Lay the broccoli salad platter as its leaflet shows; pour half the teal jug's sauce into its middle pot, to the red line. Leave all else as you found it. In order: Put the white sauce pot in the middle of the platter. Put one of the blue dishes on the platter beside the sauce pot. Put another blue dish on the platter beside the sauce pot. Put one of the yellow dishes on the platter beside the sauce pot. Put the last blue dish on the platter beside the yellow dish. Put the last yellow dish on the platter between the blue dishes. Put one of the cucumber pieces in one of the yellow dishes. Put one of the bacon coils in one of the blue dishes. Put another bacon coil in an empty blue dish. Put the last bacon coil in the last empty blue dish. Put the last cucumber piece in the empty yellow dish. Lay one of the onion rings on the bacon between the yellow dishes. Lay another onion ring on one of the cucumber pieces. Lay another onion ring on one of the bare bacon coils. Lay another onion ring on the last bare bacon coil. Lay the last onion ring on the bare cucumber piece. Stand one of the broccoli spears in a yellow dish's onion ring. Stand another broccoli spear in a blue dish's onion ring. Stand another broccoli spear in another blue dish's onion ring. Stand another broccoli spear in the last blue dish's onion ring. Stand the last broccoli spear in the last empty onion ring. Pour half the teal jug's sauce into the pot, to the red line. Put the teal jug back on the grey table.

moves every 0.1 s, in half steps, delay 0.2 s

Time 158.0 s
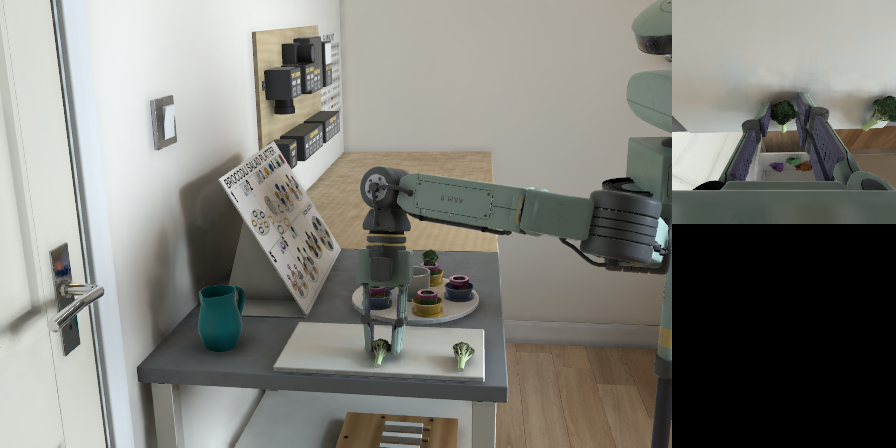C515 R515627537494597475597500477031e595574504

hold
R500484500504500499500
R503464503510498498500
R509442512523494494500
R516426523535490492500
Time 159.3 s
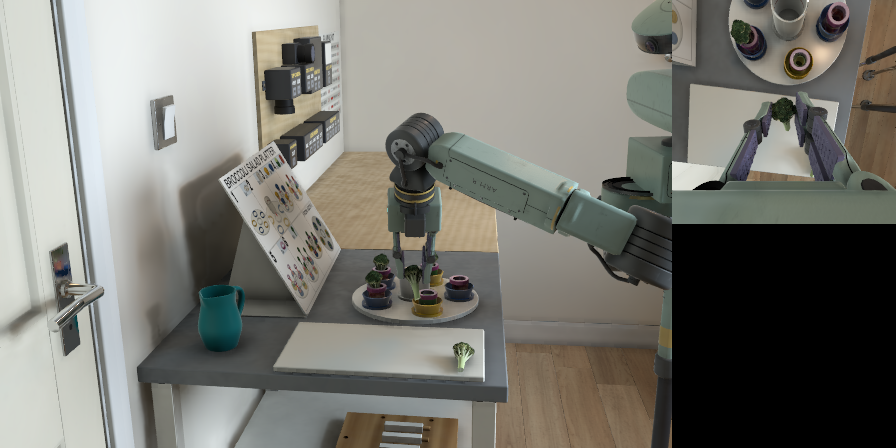C515 R533603563502589545600500496029e606583497

R573498598553488498500
R573498598553488498500e555594481
R559504583548488501500
R546512565544490502500
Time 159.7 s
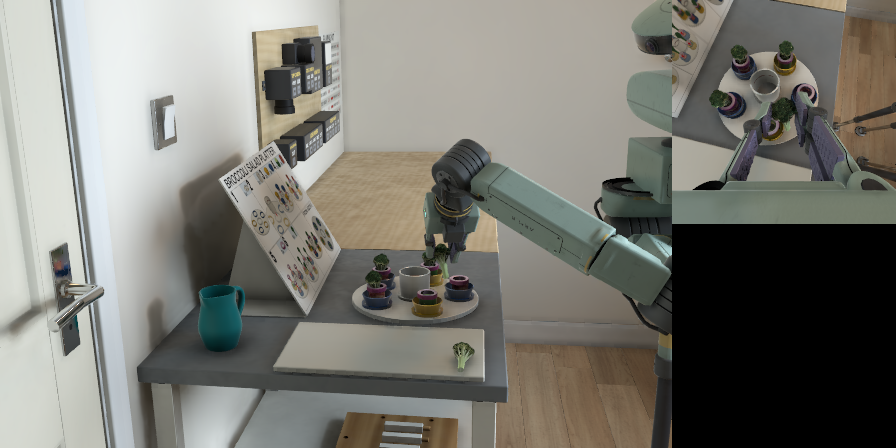C515 R548602585496566575600499506029e618601492

R533520545533492500500
R519524526523494501500
R509516512
R503506503
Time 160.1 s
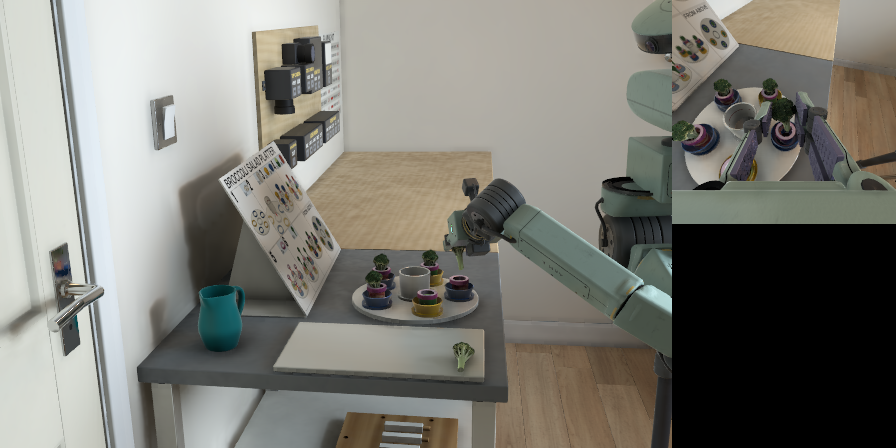C515 R555606595490546588599498512029e626618492

hold
hold
R495512497
R488524495
